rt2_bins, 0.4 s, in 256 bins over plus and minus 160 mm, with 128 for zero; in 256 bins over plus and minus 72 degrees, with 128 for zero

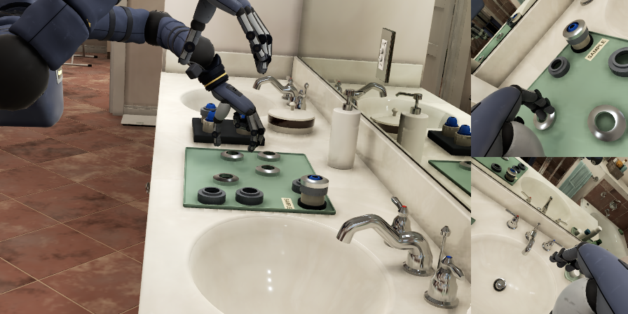R 391 -419 335, 0 0 -100, 98 -20 0, 96, tips 15 -12 123, 21 106 124, 4 106 125, -13 107 122, -28 104 102. L 516 23 76, -1 0 -100, -92 39 1, 64, tips 15 -7 125, 24 -86 125, 7 -86 126, -10 -41 66, -21 -39 60. Base. Camera 202 -1426 497, 21 93 -29, 98 -19 8

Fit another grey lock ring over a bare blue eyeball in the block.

0 128 128 128 128 128 128 0 128 128 128 128 128 128 128 128 128 128 128 128 128 128 128 126 40 114 128 128 131 85 128 128 128 128 128 128 128 128 128 128 128 128 128 128 128 128 128 128
